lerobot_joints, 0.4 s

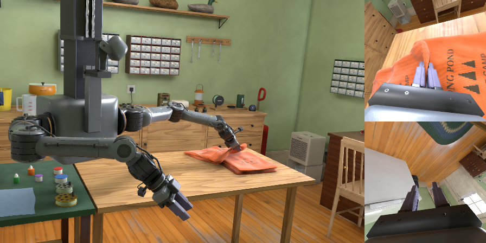R joints 96 25 -93 80 -45 3 120, 671 14 178, 43 57 -70, -55 78 30, 37. L joints 84 106 -105 50 -35 -21 -88, 89 1045 89, -8 79 -61, 84 -28 -47, 10. Torso joints 297. Base. Camera 1425 -764 692, -70 68 -20, 69 72 7
{"right_j1.pos": 96.4, "right_j2.pos": 24.9, "right_j3.pos": -93.1, "right_j4.pos": 80.2, "right_j5.pos": -45.3, "right_j6.pos": 2.6, "right_j7.pos": 120.4, "right_grip.pos": 39, "left_j1.pos": 84.4, "left_j2.pos": 106.4, "left_j3.pos": -105.2, "left_j4.pos": 49.8, "left_j5.pos": -35.2, "left_j6.pos": -20.8, "left_j7.pos": -88.0, "left_grip.pos": 10, "t1.pos": 297.0, "forward.pos": 0.0, "left.pos": 0.0, "turn_left.pos": 0.0}

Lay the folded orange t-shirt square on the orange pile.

{"right_j1.pos": 96.4, "right_j2.pos": 24.9, "right_j3.pos": -93.1, "right_j4.pos": 80.2, "right_j5.pos": -45.3, "right_j6.pos": 2.6, "right_j7.pos": 120.4, "right_grip.pos": 39, "left_j1.pos": 84.1, "left_j2.pos": 98.2, "left_j3.pos": -110.0, "left_j4.pos": 39.3, "left_j5.pos": -33.8, "left_j6.pos": -16.6, "left_j7.pos": -86.1, "left_grip.pos": 5, "t1.pos": 297.0, "forward.pos": 0.0, "left.pos": 0.0, "turn_left.pos": 0.0}
